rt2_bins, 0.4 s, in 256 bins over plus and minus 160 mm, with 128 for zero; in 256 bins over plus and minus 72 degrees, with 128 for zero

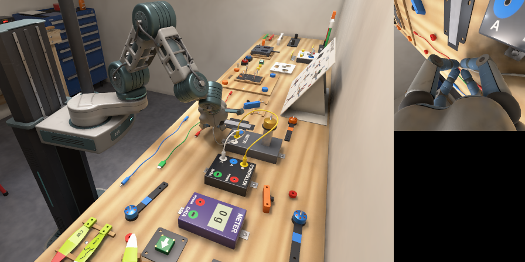R 514 151 41, -7 68 -73, -65 -59 -48, 13, tips 0 -14 155, 17 0 157, 0 17 157, -12 0 154. Base. Camera 677 -719 570, -22 81 -55, 96 26 1

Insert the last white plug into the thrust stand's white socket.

0 134 110 143 129 111 121 255 128 128 128 128 128 128 128 128 128 128 128 128 128 128 128
